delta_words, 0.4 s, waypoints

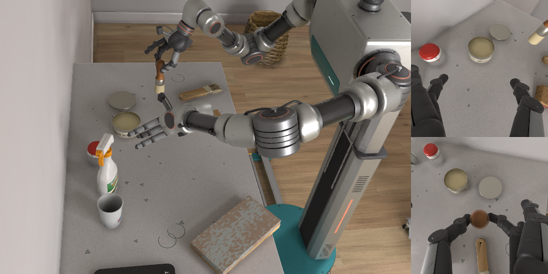R -54 1017 1404, -48 85 -24, -45 0 89, 27, tips 0 -23 144, 23 82 144, 0 21 146, -23 81 144. L -51 1072 1141, -53 71 47, 67 0 75, 119, tips 0 69 145, 23 -103 129, 0 -67 147, -23 -101 131. Base. Camera 1193, 7 69 72, 99 -10 0

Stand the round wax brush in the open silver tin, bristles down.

R left 17 near 26 close 14t500514495i500499501m500479492r500499501 L right 0 open 1t500500500i500499500m500500500r500498498 B500500500
